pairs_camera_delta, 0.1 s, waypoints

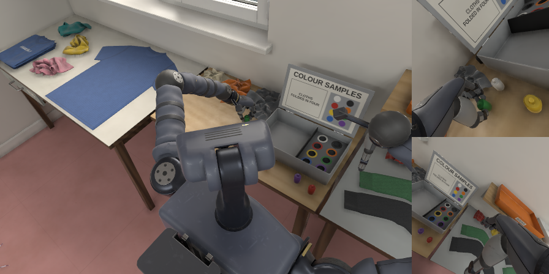R 442 41 775, 11 66 75, 64 -62 45, 96, tips 15 -12 123, 21 106 124, 4 106 125, -13 107 122, -28 104 102. L 192 -93 1359, 11 66 74, -90 39 -21, 19, tips 15 -29 124, 24 -63 125, 7 -63 125, -10 -41 59, -21 -40 54. Base. Camera 1006, -11 -66 -75

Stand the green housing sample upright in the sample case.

R: position x=-1 y=+0 z=+0 | L: position x=-1 y=-5 z=-5 rotation rx=+0.2 ry=-0.2 rz=-0.3 grip=-15 thumb thumb_x=+1 thumb_y=-10 thumb_z=-2 index index_x=-1 index_y=+6 index_z=-1 middle middle_x=+0 middle_y=+4 middle_z=-2 ring ring_x=+0 ring_y=-1 ring_z=-1 little little_x=+0 little_y=-1 little_z=-2 | base forward=+0 left=+0 turn_left=+0.0
